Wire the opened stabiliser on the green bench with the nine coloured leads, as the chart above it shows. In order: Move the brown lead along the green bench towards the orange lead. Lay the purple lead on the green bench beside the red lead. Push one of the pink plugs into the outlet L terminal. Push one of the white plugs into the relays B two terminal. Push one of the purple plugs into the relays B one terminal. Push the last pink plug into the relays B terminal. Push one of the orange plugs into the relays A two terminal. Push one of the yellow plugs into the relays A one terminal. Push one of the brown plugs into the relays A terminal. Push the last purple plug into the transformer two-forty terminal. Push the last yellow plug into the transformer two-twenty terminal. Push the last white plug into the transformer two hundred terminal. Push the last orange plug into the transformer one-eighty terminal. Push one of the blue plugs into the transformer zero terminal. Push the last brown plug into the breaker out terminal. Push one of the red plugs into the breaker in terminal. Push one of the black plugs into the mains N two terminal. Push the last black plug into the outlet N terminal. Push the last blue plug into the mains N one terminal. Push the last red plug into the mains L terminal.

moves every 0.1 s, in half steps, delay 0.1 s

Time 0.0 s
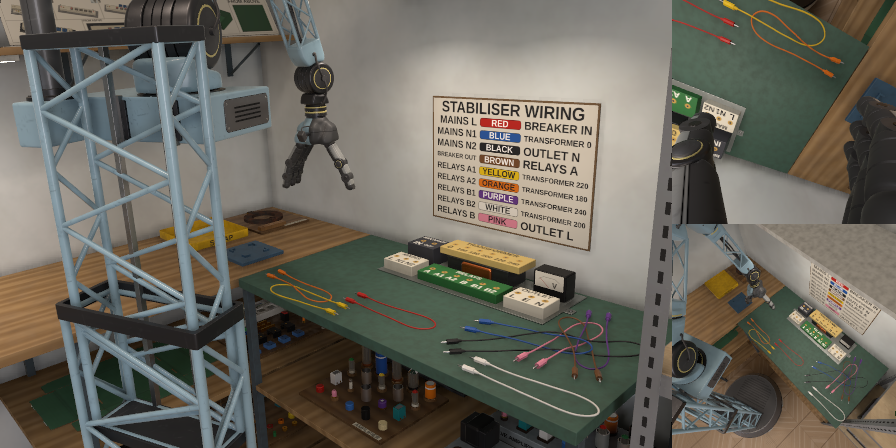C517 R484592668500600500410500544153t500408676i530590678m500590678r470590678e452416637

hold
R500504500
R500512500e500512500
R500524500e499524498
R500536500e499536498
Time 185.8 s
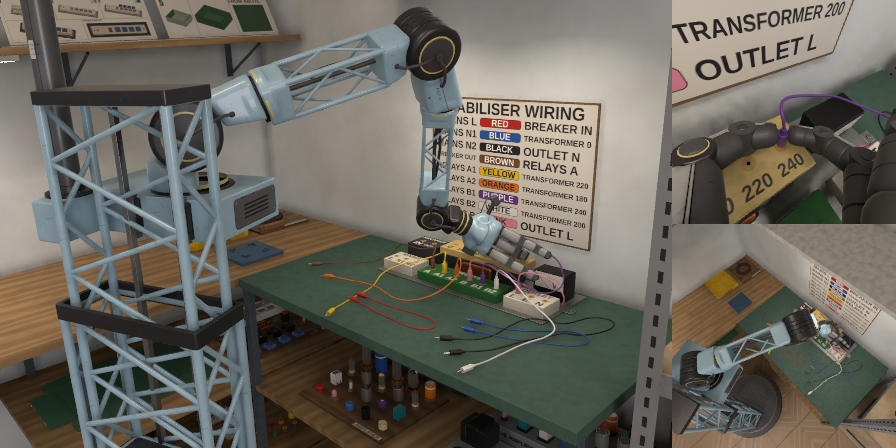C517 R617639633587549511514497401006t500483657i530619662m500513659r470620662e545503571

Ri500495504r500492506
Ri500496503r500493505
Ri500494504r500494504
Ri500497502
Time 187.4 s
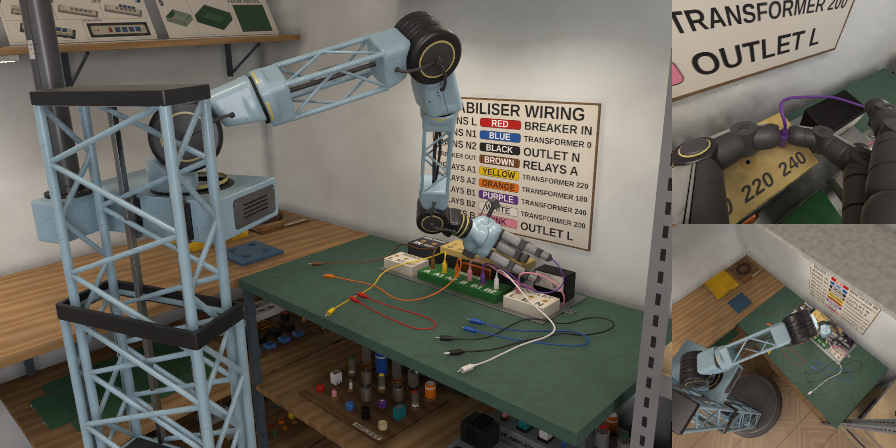C517 R617641633587548511514497401005t500485656i530597675m500513659r470598675e546505572

R499498498
R499496498
hold
R500496500
hold
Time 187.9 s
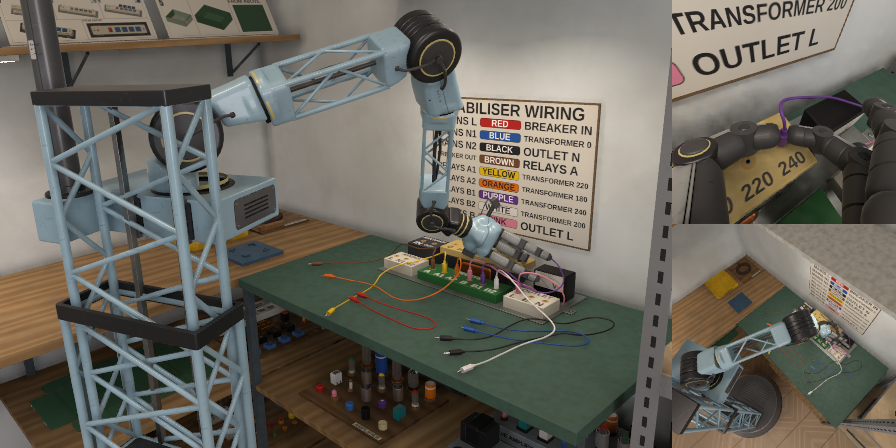C517 R617640633587549511514497401005t500484657i530595676m500512660r470597676e545505571

hold
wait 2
R497494500
hold
hold
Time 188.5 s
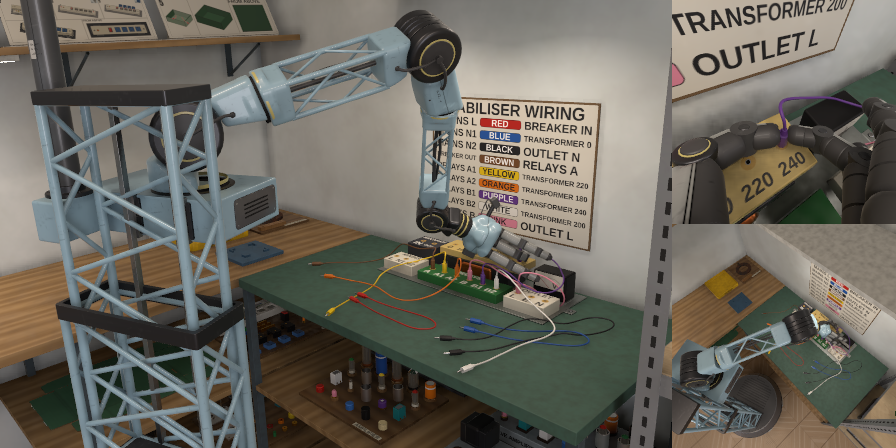C517 R617640633587548511514497401005t500484657i530595676m500512660r470597676e545505572

R500494500t500510494i500499500m500481488
Rt500504498i500499500m500493496
R499496498t500499500i500501500m500499500
Ri500501500m500500499
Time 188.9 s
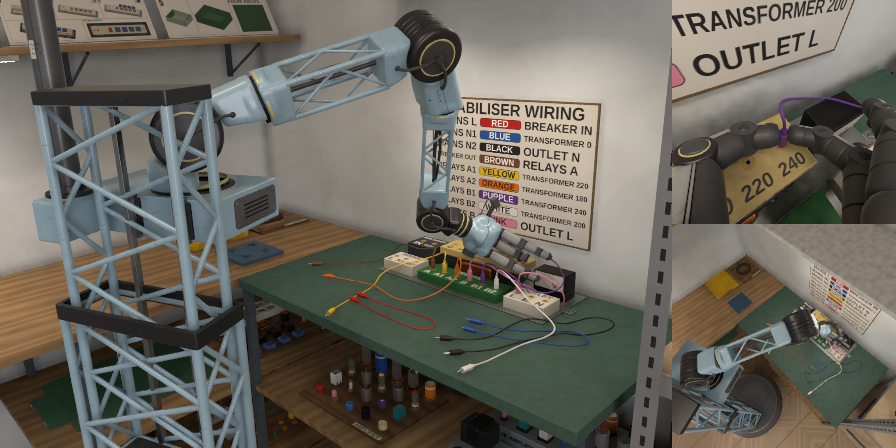C517 R617640633587548511514497401006t500484657i530594676m500513660r470597676e545504572

Rm500500499
Rt500499499m500500499
Rt500497499m500502499
Rt500493500i500509495m500508500r500509495
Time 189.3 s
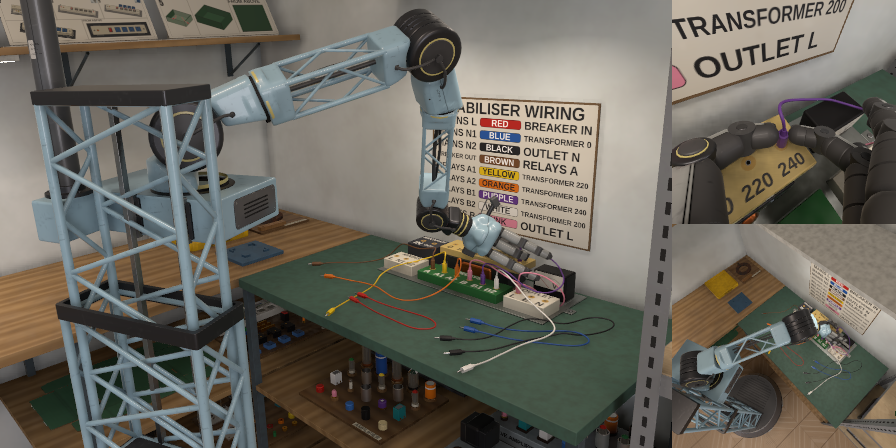C517 R617639633587548511514497401009t500482657i530596676m500515660r470597676e545504571

R498500501t500490500i500517491m500510499r500516490
Rt500493501i500520488m500507500r500516490
Rt500498501i500517488r500516489
Ri500512491r500513491
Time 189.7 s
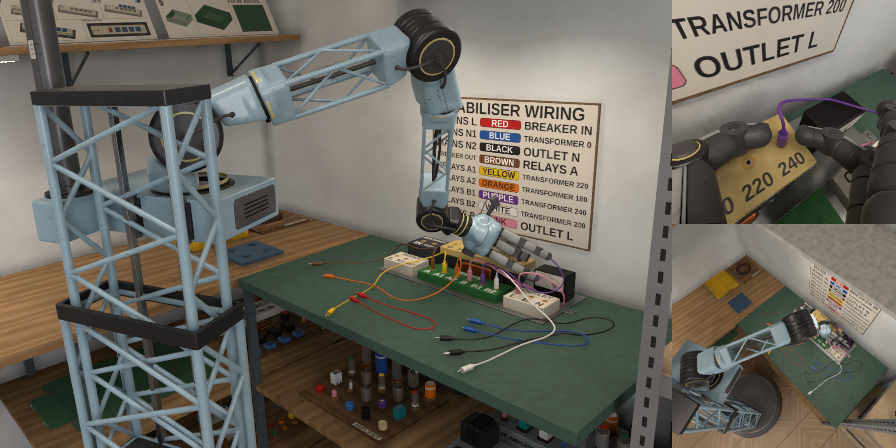C517 R616639633587548511514497401026t500474657i530611668m500523660r470610668e545504571

Ri500509493r500510492
Rr500506495
Ri500502498
R497498500
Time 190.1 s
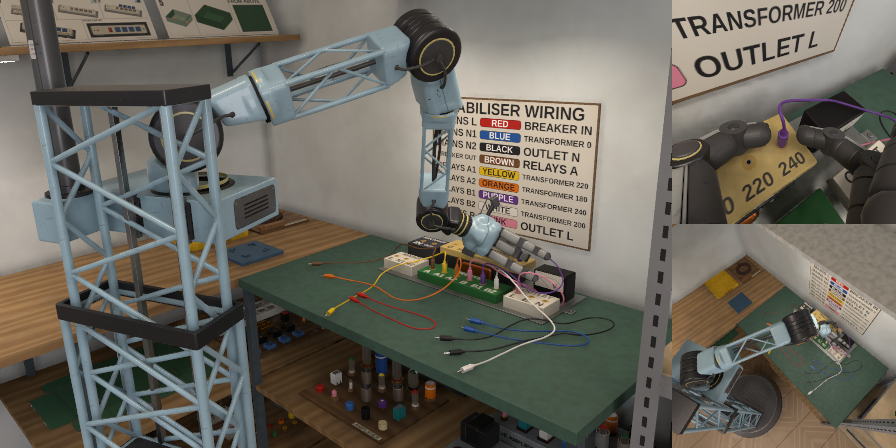C517 R616640633587548511514497401026t500474658i530624658m500523660r470623659e545504571

R492494499r500501499
R482486499i500503497r500501499e498488494
R468476502
R457470513
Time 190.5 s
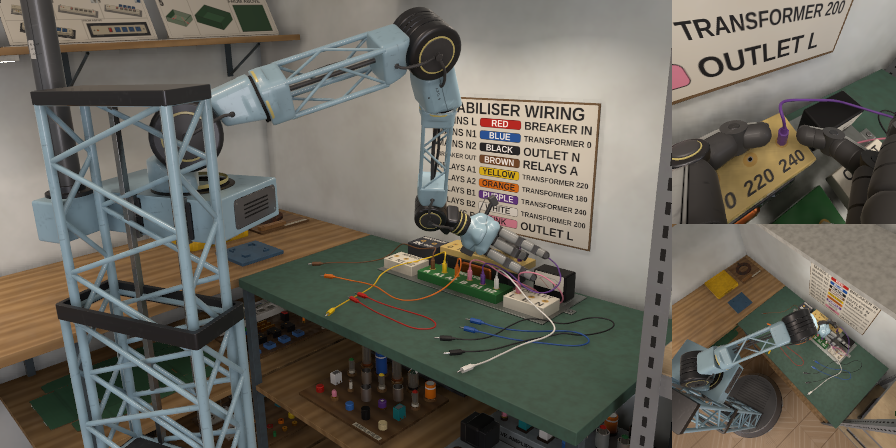C517 R615638633587548511514497401026t500474658i530622659m500523660r470624658e545503571

R451464525
R444456538r500501499
R436452542498500501500
R429458522499496508500
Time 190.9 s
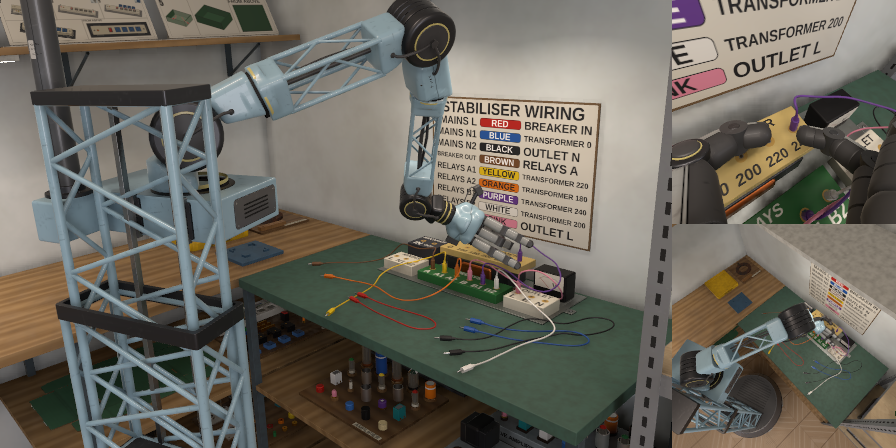C517 R605631637587549511514497401026t500475658i530622659m500523660r470625657e542496574

R424470496499492521500
R416482476502482536500e482422431
R410492468507474548500e482420398
R408500465510468553500
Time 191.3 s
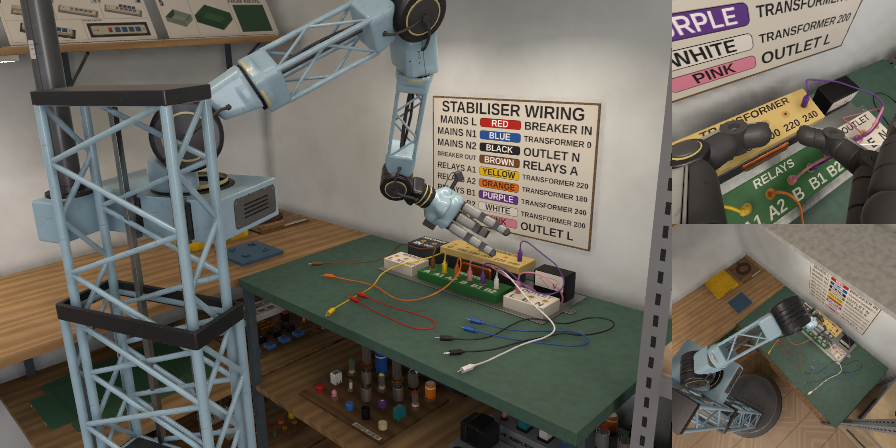C517 R588624638579560516521499402026t500475658i530622659m500523660r470625656e537482570

R409506464511466554500
R408510462509464554500
R405512462505462552500
R398514462499460551500r500499501
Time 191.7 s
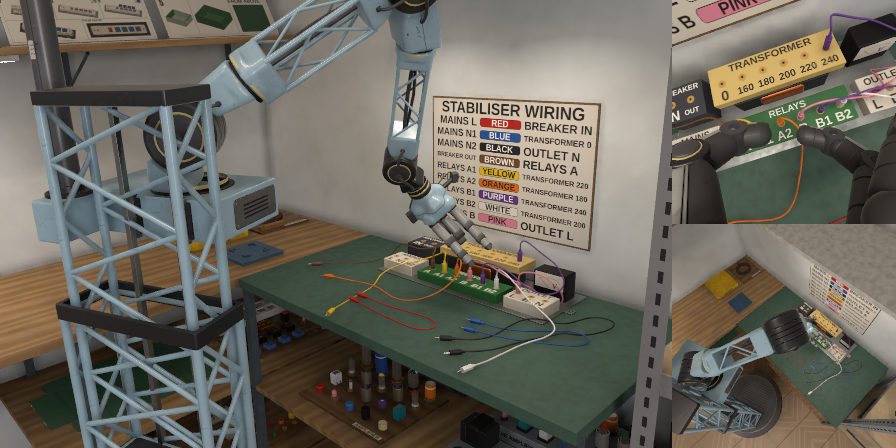C517 R569626631547581535540516410026t500475658i530622659m500523660r470625656e534470548

R395516462491458547500
R407516468485464539500
R423514476482470529500
R433514478479474521500
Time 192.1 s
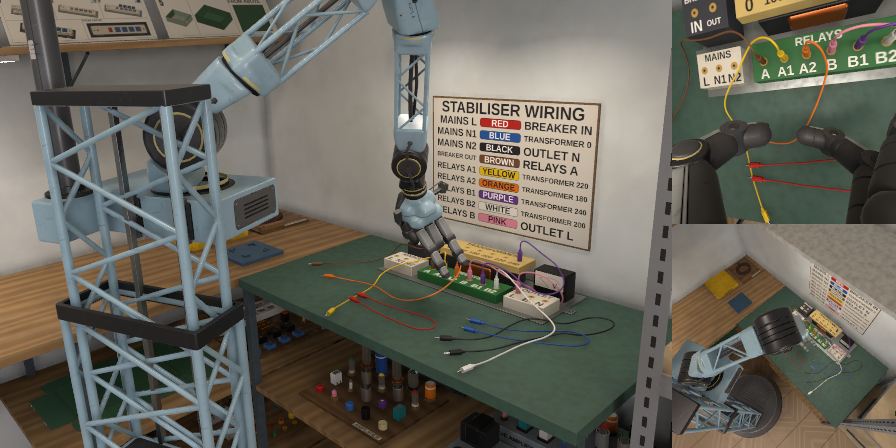C517 R545630623507593537557526422026t500475658i530622659m500523660r470624657e526460553

R440514478478476517500e458474610
R443512481475478514500e458482603
R445514481473480511500e456488604
R447514483472480506500e453492609
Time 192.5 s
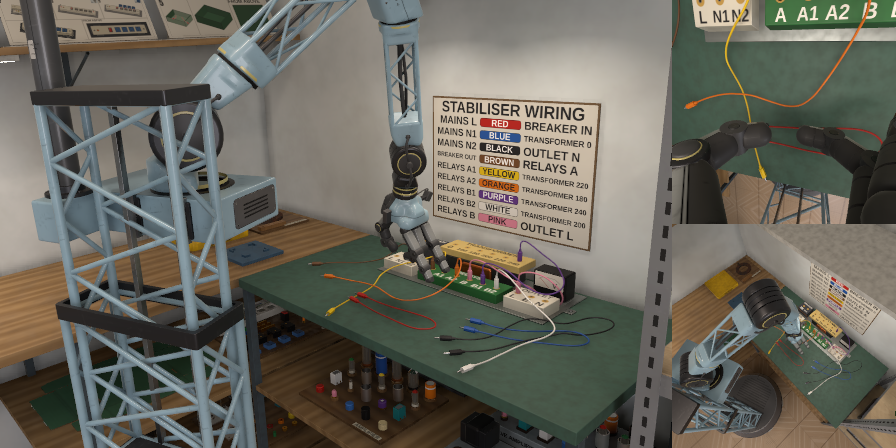C517 R534632619493597525566523428026t500475658i530622659m500523660r470624657e520456567

R447514483471480505500e450496609
R447514483470480503500e447502609
R448514485468482504500e446506604
R448516485467482503500e444512604
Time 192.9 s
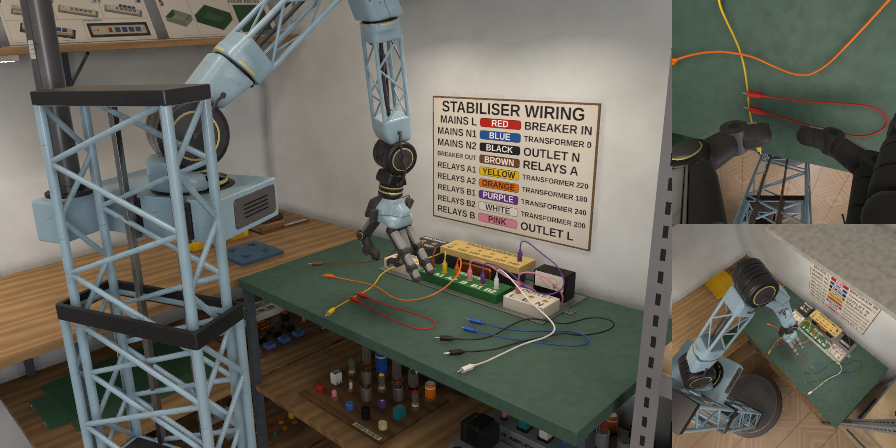C517 R523635615488599505575512435026t500475658i530622659m500523660r470624657e511455587

R445518484466482501500e442518605
R441520482463480501500e440526606
R435522482460480500500e440536606
R427530478461478502500e440546606
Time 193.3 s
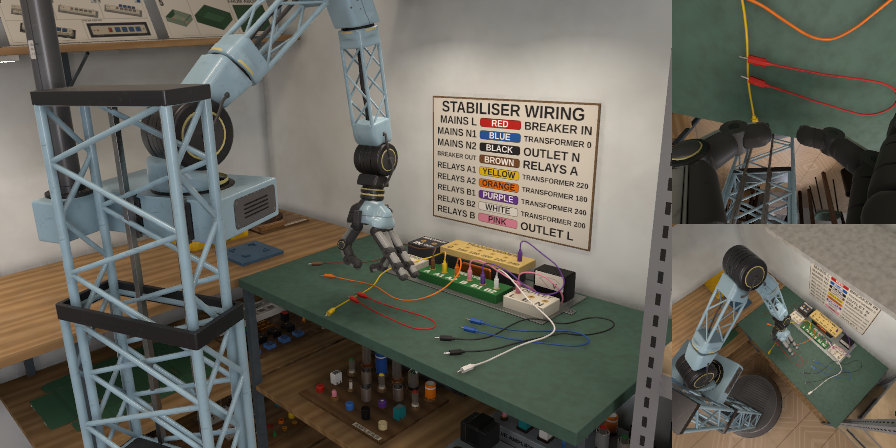C517 R511638611487597481582500443026t500475658i530622659m500523660r470624657e500458607

R418538475461478505500e440560609
R422542474469482506500
R439544479482490503500
R463534485493496500500
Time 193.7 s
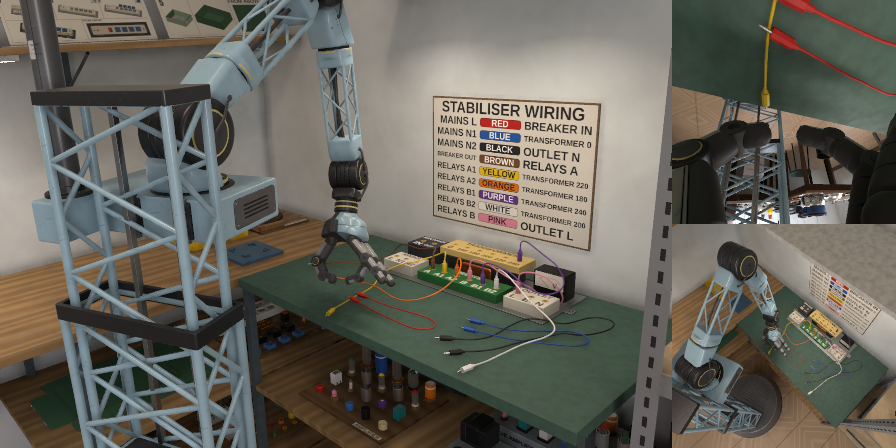C517 R495646606489589456590490457026t500475658i530622659m500523660r470624657e489469627

R484518492
hold
hold
hold
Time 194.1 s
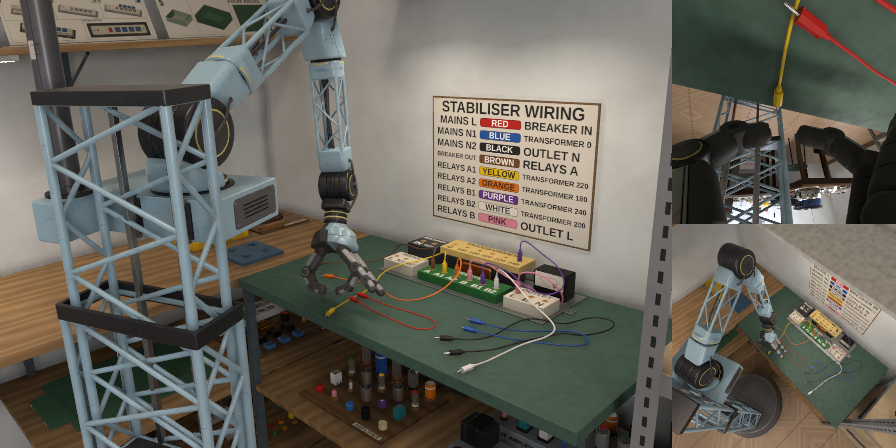C517 R490650604490588453590488459026t500475658i530622659m500523660r470624657e486474632

hold
hold
R500502500
hold
R500502500
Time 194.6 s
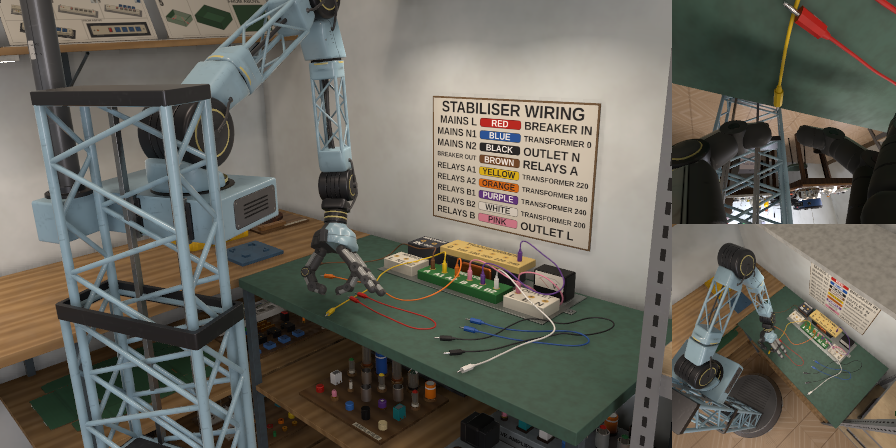C517 R490650604490588453590488459026t500475658i530622659m500523660r470624657e486474632

hold
hold
R507526515500506500500
R512550529500510500500
R511552524
